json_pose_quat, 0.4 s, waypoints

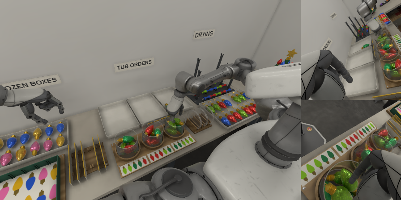R 460 -77 112, 9 -34 -94, -24 91 -35, 27, tips 14 21 134, 17 79 135, 7 49 68, -12 46 60. L 521 480 313, 6 -16 -99, -36 92 -17, 28, tips 14 -21 134, 17 -81 136, 7 -47 80, -11 -44 71. Base. Camera 31 328 685, 69 -37 -62, -46 -89 2
{"right": {"position": [0.460, -0.077, 0.112], "rotation": [0.021, -0.125, 0.976, -0.177], "gripper": 0.027, "thumb": [0.014, 0.021, 0.134], "index": [0.017, 0.079, 0.135], "middle": [0.007, 0.049, 0.068], "ring": [-0.012, 0.046, 0.060]}, "left": {"position": [0.521, 0.480, 0.313], "rotation": [0.016, -0.187, 0.979, -0.085], "gripper": 0.028, "thumb": [0.014, -0.021, 0.134], "index": [0.017, -0.081, 0.136], "middle": [0.007, -0.047, 0.080], "ring": [-0.011, -0.044, 0.071]}, "base": [0.000, 0.000, 0.000]}

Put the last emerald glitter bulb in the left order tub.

{"right": {"position": [0.463, -0.072, 0.150], "rotation": [0.008, -0.124, 0.989, -0.074], "index": [0.017, 0.080, 0.135], "middle": [0.007, 0.048, 0.078], "ring": [-0.011, 0.044, 0.069]}, "left": {"thumb": [0.013, -0.021, 0.134], "middle": [0.007, -0.047, 0.079]}}
